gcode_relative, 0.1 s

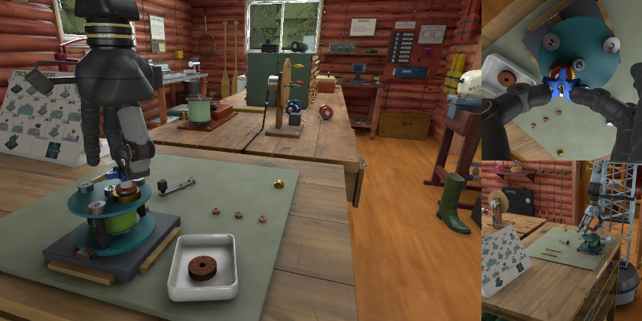R 815 15 1049, 1 0 -100, 78 -63 0, 21, tips 0 -24 158, 30 96 176, 0 20 161, -30 102 174. Camera 551 377 1223, 21 -91 -35, -97 -23 1

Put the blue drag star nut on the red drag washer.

G91 G1 X0.8 Y-0.8 Z0.4 A0.0 B0.0 C0.0 S23.7
M100 (thumb) 0.0 -1.3 0.0
M100 (middle) 0.0 1.1 -0.3
